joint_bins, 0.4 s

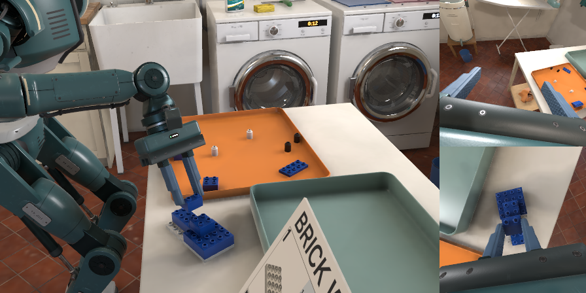R joints 45 80 -54 109 -127 80 85, 439 -496 79, 27 -38 -88, -81 -58 0, 30. L joints 5 97 25 131 -93 54 30, 441 282 379, 82 -29 -50, -35 -93 -4, 110. Torso joints 341. Base. Camera 494 -1158 510, 1 89 -46, 100 -3 -5

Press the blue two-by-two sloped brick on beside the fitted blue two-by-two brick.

127 129 127 128 127 125 129 0 128 128 128 128 128 128 128 255 128 128 128 128
